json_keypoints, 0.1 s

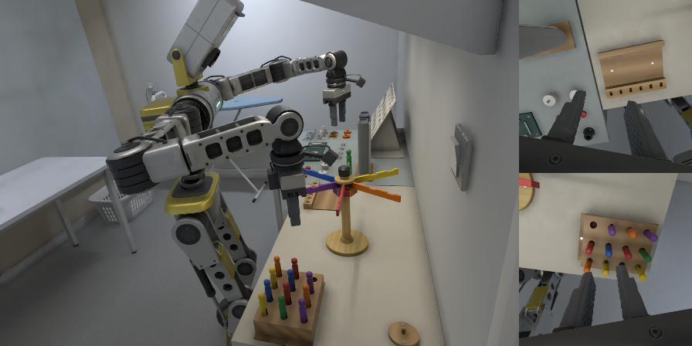R 312 -458 246, 0 1 -100, 7 -100 -1, 25. L 517 98 282, 1 0 -100, -66 -75 0, 45. Base. Camera 301 -1077 628, -7 91 -40, 99 2 -13
{"right": {"points": [311.5, -458.6, 365.9, 310.0, -435.5, 246.1, 313.2, -480.3, 245.8]}, "left": {"points": [515.8, 98.0, 402.3, 495.1, 73.6, 282.2, 538.0, 122.0, 282.4]}, "base": [0.0, 0.0, 0.000]}

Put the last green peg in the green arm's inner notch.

{"right": {"points": [286.0, -504.3, 332.4, 288.4, -482.1, 212.4, 282.4, -526.6, 212.5]}}
